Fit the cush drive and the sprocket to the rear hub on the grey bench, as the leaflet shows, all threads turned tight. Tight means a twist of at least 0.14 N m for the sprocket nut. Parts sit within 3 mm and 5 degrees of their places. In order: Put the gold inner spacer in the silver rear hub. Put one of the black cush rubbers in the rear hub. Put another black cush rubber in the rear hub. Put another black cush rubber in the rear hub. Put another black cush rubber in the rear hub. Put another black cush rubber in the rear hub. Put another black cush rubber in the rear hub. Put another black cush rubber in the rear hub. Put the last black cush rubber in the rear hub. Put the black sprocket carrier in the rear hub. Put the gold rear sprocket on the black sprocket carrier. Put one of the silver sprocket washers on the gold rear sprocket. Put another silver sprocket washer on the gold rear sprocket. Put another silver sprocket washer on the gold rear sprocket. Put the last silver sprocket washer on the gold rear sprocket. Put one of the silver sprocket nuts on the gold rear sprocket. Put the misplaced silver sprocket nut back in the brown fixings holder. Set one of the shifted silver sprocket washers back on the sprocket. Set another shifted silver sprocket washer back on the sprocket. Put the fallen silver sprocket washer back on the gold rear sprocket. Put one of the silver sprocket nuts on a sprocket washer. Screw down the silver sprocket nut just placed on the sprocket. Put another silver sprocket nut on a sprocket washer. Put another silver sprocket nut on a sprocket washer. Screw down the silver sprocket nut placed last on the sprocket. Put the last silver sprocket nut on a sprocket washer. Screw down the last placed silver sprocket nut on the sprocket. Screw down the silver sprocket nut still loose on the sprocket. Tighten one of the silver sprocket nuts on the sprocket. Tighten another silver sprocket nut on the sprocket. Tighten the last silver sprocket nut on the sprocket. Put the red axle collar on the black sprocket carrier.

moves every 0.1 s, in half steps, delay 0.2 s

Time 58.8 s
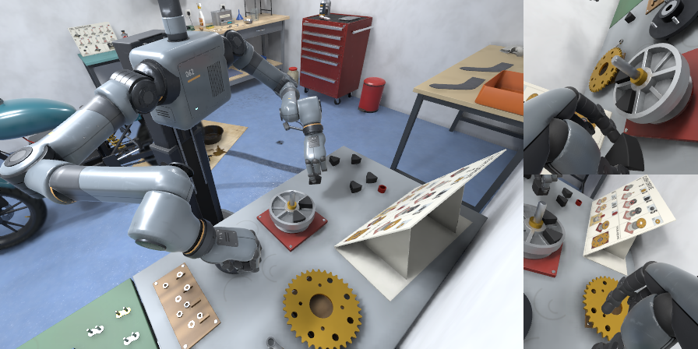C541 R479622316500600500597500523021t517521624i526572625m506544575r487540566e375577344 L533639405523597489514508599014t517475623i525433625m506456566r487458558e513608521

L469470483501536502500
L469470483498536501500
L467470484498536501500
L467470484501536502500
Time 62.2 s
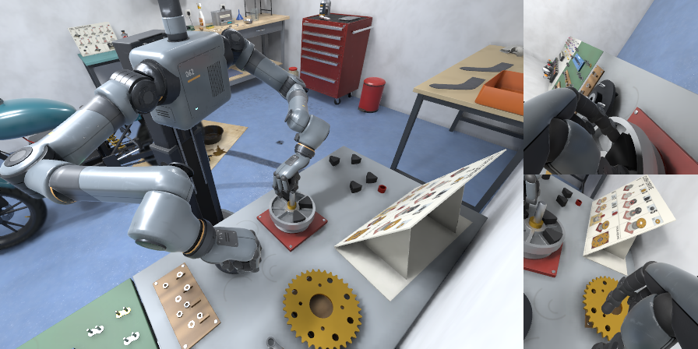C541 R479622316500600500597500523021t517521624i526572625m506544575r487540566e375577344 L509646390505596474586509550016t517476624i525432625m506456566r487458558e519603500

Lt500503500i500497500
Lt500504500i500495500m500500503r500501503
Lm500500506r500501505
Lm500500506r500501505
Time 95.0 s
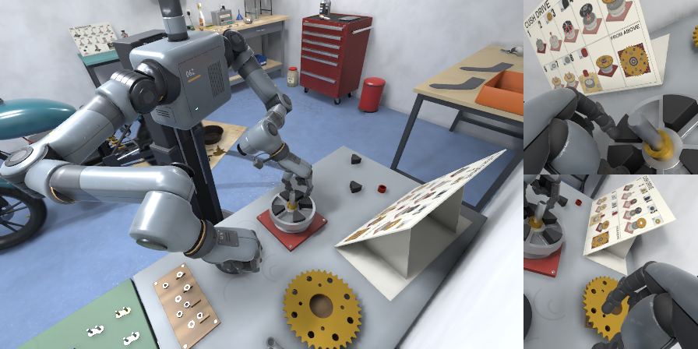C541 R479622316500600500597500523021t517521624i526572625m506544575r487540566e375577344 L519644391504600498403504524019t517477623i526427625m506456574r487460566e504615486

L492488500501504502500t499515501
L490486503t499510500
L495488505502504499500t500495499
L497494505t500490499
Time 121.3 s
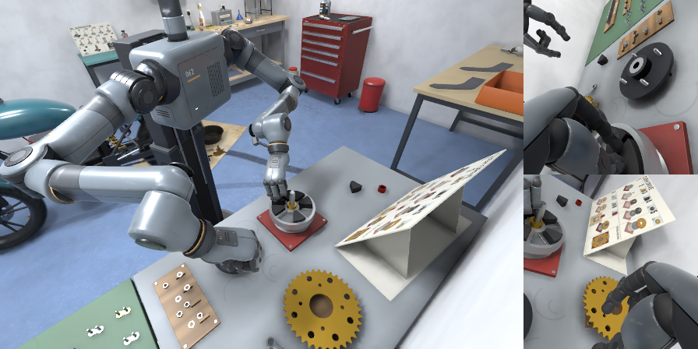C541 R479622316500600500597500523021t517521624i526572625m506544575r487540566e375577344 L502643384521597486528508596000t517463624i524445625m506456575r487459567e519603501

L500480500t501514500i502482499
L500482500t500516500i502482499
Li501489500
Li500496501
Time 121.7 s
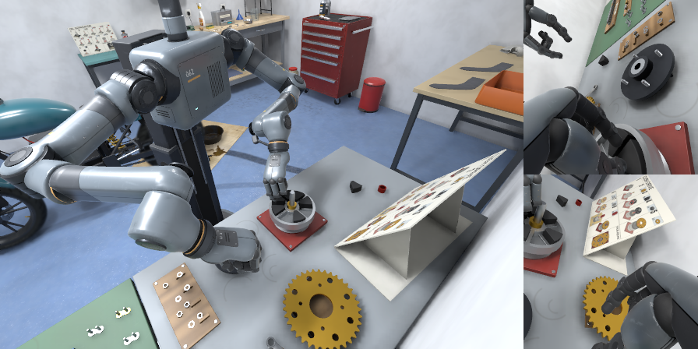C541 R479622316500600500597500523021t517521624i526572625m506544575r487540566e375577344 L502641384521597486528508596008t517470624i525436625m506456575r487459567e520602501

Li500500501
L500498500
L500484500
L500468500
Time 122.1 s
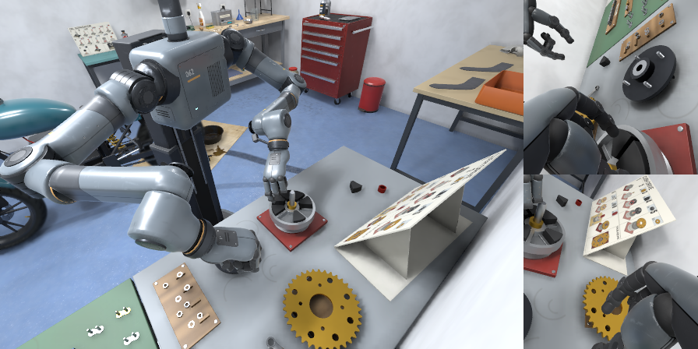C541 R479622316500600500597500523021t517521624i526572625m506544575r487540566e375577344 L502640385521597486528508596024t517481623i526425625m506456575r487459567e520602501

L502456499
L502450499
L500454500
L500466500
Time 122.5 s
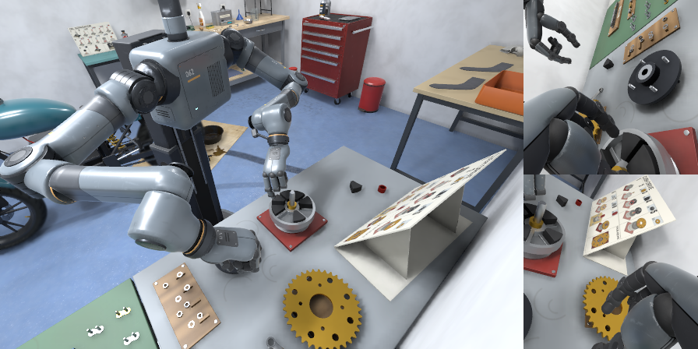C541 R479622316500600500597500523021t517521624i526572625m506544575r487540566e375577344 L502634384521597486528508596024t517481623i526425625m506456575r487459567e521599500

L500482500
L501494502
hold
L500500500
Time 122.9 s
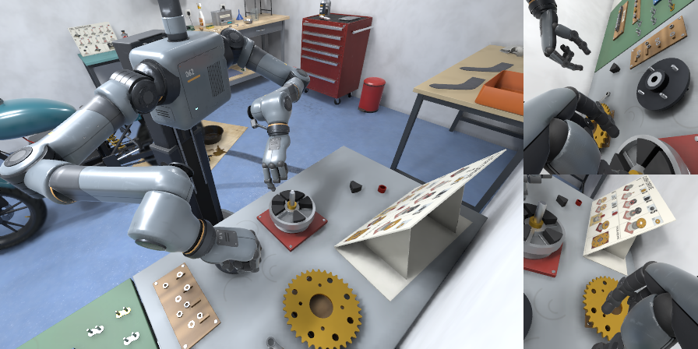C541 R479622316500600500597500523021t517521624i526572625m506544575r487540566e375577344 L502626384521597486528508596024t517481623i526425625m506456575r487459567e523596499

hold
Lt500504501i500496501
Lt500513502i501486502
Lt500524500i502476500
Lt500527498i502474497
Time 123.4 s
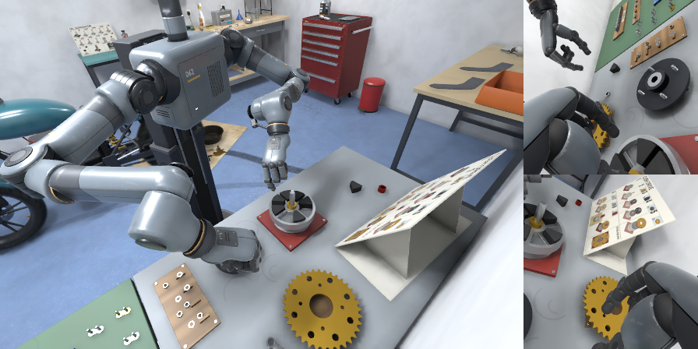C541 R479622316500600500597500523021t517521624i526572625m506544575r487540566e375577344 L502626384521597486528508596025t517482623i526425625m506456575r487459567e523596499

hold
hold
hold
hold
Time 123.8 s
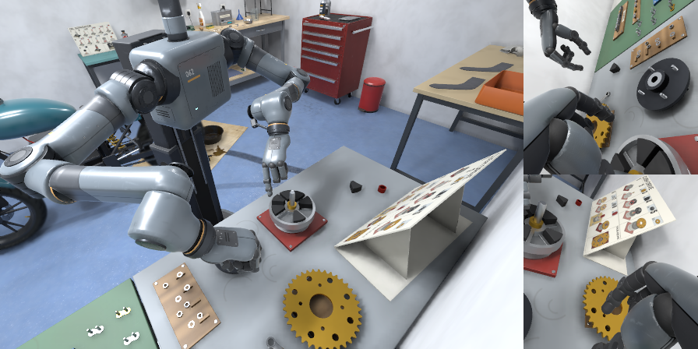C541 R479622316500600500597500523021t517521624i526572625m506544575r487540566e375577344 L502626384521597486528508596068t516511623i529396624m506456575r487459567e523596499

Lt501501500
hold
Lt500498501i499507502
L502506499497500495500t500492502i499513502
L502512501495500489500t500488501i499516499
L502516501492500486500t500490501i499511497
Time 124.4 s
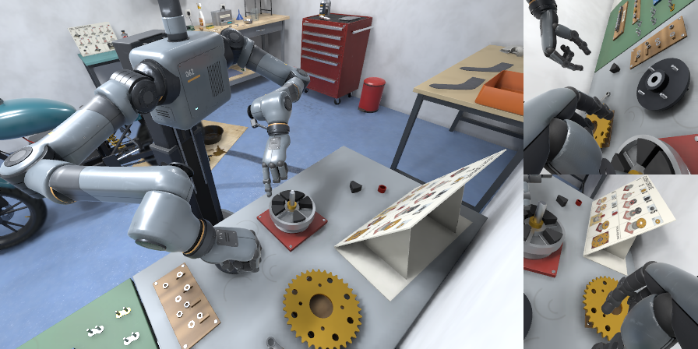C541 R479622316500600500597500523021t517521624i526572625m506544575r487540566e375577344 L502626384522596485528508596068t517512622i529398625m506456575r487459567e523596499

L502516499492500486500t500490498i500509491
L502516499493500487500t500489492i500511485
L502518499495500489500t500488486i499511487
L500522500496500491500t500489486i499510492
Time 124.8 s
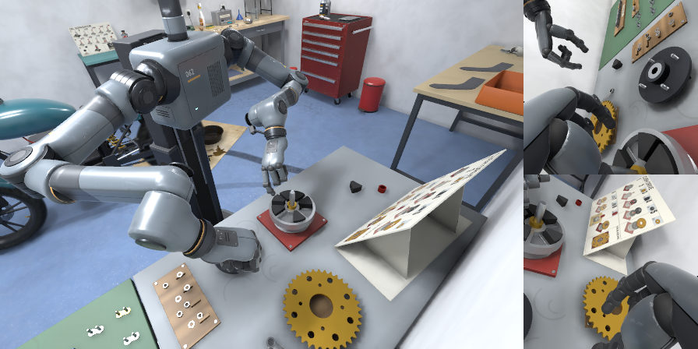C541 R479622316500600500597500523021t517521624i526572625m506544575r487540566e375577344 L503630384532592480529511595042t517496622i527418617m506456575r487459567e521600501

L500522500497500495500t500490490i500503498
L501524502t500497499
L500522500t500499500i500503499m500500499r500500499
L500524500t500498499i500502500m500501500r500501500
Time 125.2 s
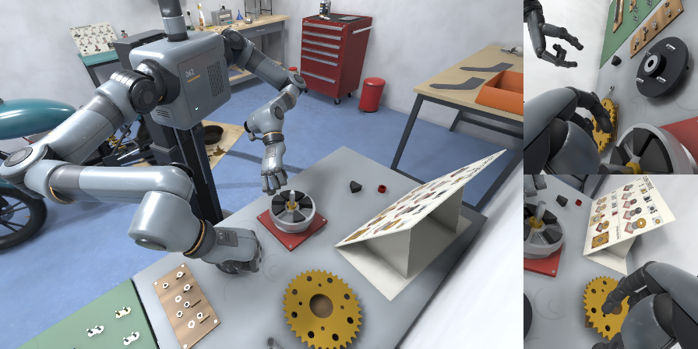C541 R479622316500600500597500523021t517521624i526572625m506544575r487540566e375577344 L504634384537590478529511595026t517484608i526426609m506456575r487459567e519602502

L500524500t500501500i500501500m500500499
L498524501t500497498i500504499m500500498r500500498
L498524501t500499499i500501500m500499500r500499500
L501524502t500496498i500503499m500500499r500500499
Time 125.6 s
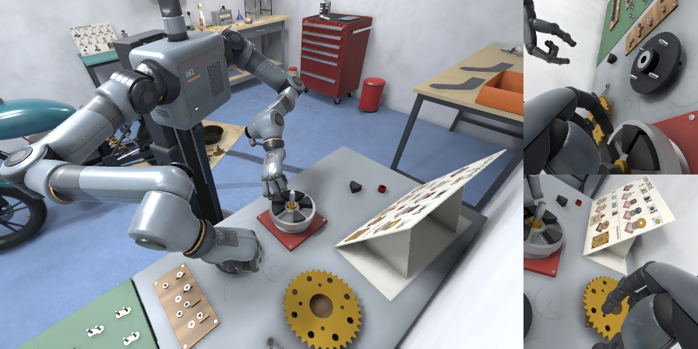C541 R479622316500600500597500523021t517521624i526572625m506544575r487540566e375577344 L504639384537590478529511595024t517483609i526428609m506456574r487460567e518604503

L500520500t500498500i500498501m500500502r500500501
L500512500
L500504500m500500501r500500501
hold
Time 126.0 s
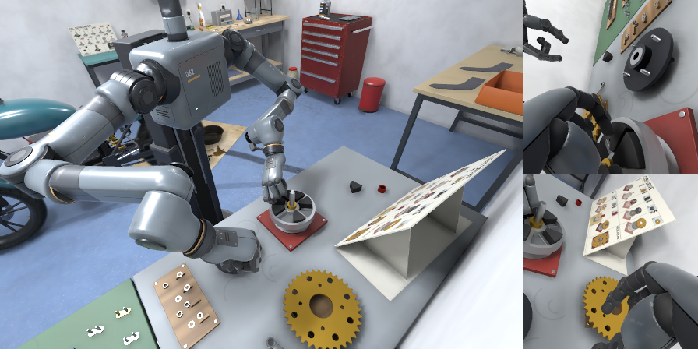C541 R479622316500600500597500523021t517521624i526572625m506544575r487540566e375577344 L504644384537590478529511595021t517480608i526429609m506456575r487460566e516607503

hold
L500502500
L500506500
L500508500
L500508500
L498508501
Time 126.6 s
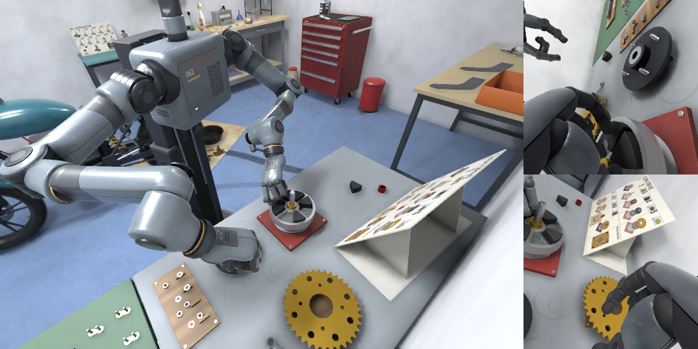C541 R479622316500600500597500523021t517521624i526572625m506544575r487540566e375577344 L504645384537590478529511595021t517479608i526428609m506456575r487460567e516607503

L498508501
L500508500
hold
L500500500
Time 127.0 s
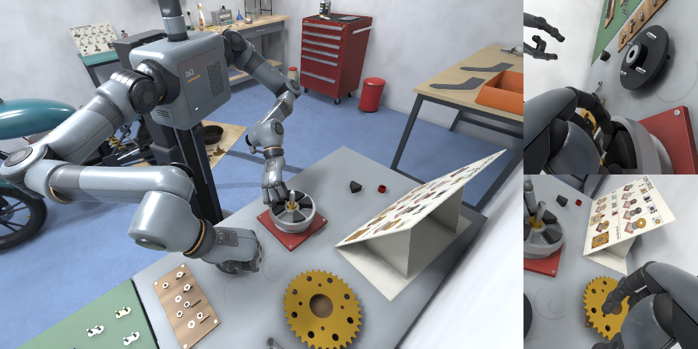C541 R479622316500600500597500523021t517521624i526572625m506544575r487540566e375577344 L503647384537590478529511595021t517479608i526428609m506456575r487460567e515608503

hold
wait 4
Lt500499500i500501500
Lt500495500i500505500
hold
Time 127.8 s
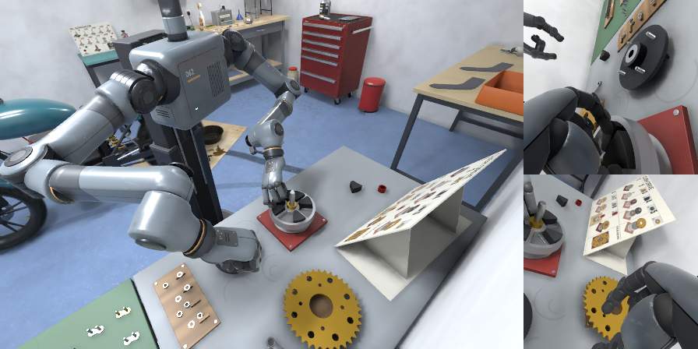C541 R479622316500600500597500523021t517521624i526572625m506544575r487540566e375577344 L503647384537590478529511595021t517479608i526428609m506456575r487460567e515608503

Li500505500
Lt500502500i499505500
Li499505500
Lt500501499i500501499
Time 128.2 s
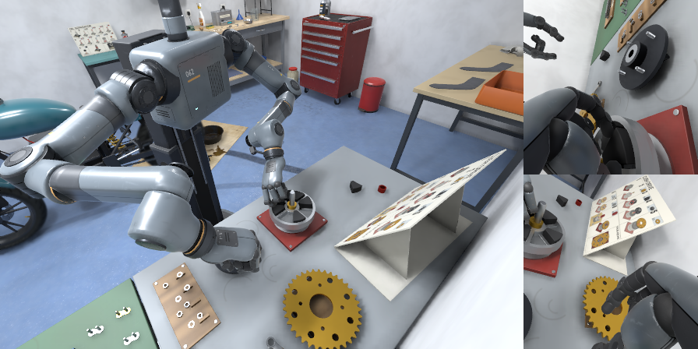C541 R479622316500600500597500523021t517521624i526572625m506544575r487540566e375577344 L504647384537590478529511595014t517475608i526433609m506456575r487460567e515608503

Lt500499499i500500499m500500497r500500498
Lt500496499i500501499r500500497
Lm500500497
Lm500500497r500500497
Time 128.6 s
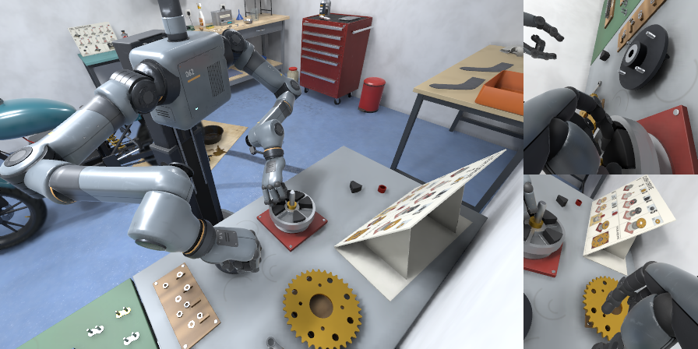C541 R479622316500600500597500523021t517521624i526572625m506544575r487540566e375577344 L504647384537590478529511595015t517477607i526435608m506456573r487460566e515608503

Lm500500497
L500500500t501499499i500503499r500499498
hold
L500496500
L500492500
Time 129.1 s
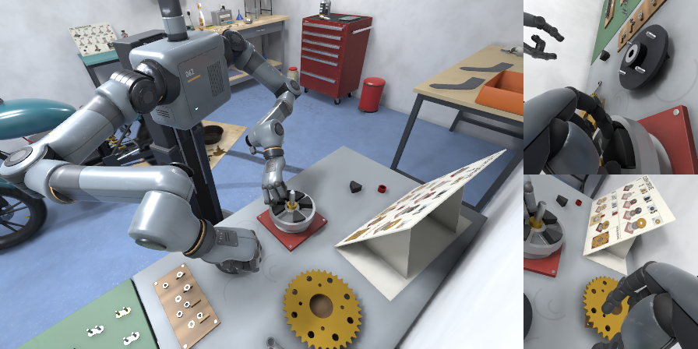C541 R479622316500600500597500523021t517521624i526572625m506544575r487540566e375577344 L504647384537590478529511595014t517476608i526435609m506456569r487459562e515608503

L500490500501500502500
L500490500501500504500
L501492502501500504500
hold
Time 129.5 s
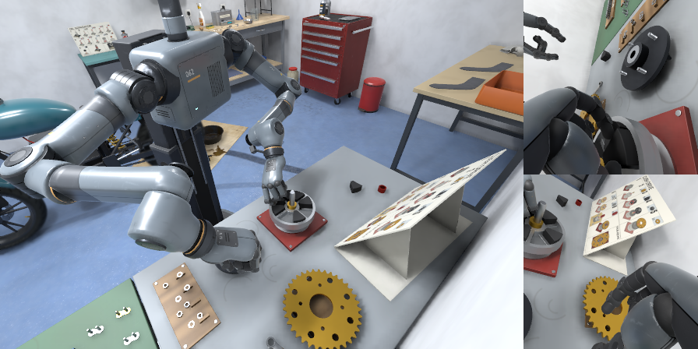C541 R479622316500600500597500523021t517521624i526572625m506544575r487540566e375577344 L504646384536591478529511595014t517476608i526435609m506456569r487459562e516607503

L500498500
hold
hold
L502500501501500498500
L503502503503500495500
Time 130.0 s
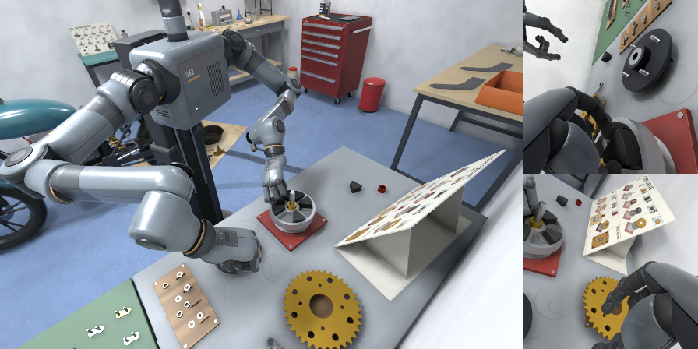C541 R479622316500600500597500523021t517521624i526572625m506544575r487540566e375577344 L504645384534591479529511595014t517476608i526435609m506456569r487459562e516607503

L501508504
L501512502
L500510500m500500499r500500499
Lt500498500i500503499
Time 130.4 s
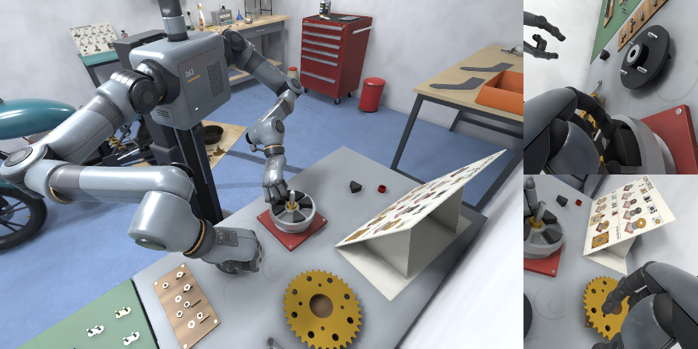C541 R479622316500600500597500523021t517521624i526572625m506544575r487540566e375577344 L504646384536591480529509595014t517475608i526435609m506456569r487459562e516607503

L500500500499500498500
hold
Lt501497499i500503499
hold
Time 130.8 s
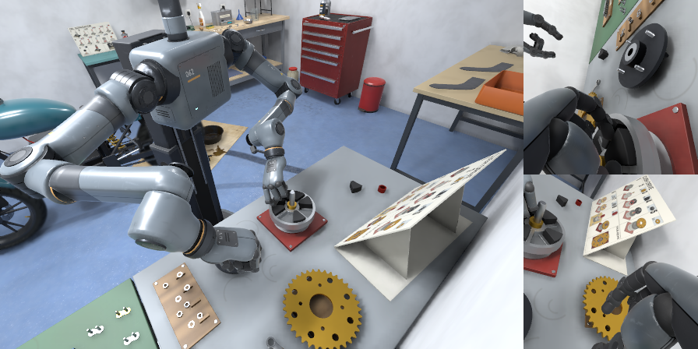C541 R479622316500600500597500523021t517521624i526572625m506544575r487540566e375577344 L504647384537591480529509595012t517475608i525436609m506456568r487459561e516607503

Lt500499500i500501500
Lt500501500i500500499
Lt500502500i500499500
Lt500503500i500498500
